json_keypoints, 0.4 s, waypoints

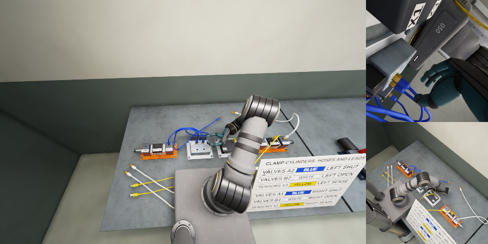R 316 -3 956, 14 98 -14, -99 14 -1, 25, tips 13 21 104, 20 58 105, 5 58 105. Base. Camera 13 154 1543, 59 -3 -81, -6 -100 0
{"arm": {"points": [299.6, -120.4, 972.6, 338.1, -5.7, 956.0, 293.7, 0.4, 955.8], "thumb": [12.9, 20.7, 104.4], "index": [20.0, 58.0, 105.1], "middle": [5.3, 58.2, 105.2]}, "base": [0.0, 0.0, 0.000]}

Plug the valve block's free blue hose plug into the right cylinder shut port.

{"arm": {"points": [300.1, -127.1, 1004.3, 337.8, -12.5, 985.8, 293.6, -6.7, 985.7], "thumb": [13.1, 20.9, 104.4], "index": [19.8, 58.2, 105.3], "middle": [5.3, 58.8, 105.0]}, "base": [-0.1, -0.1, 0.000]}
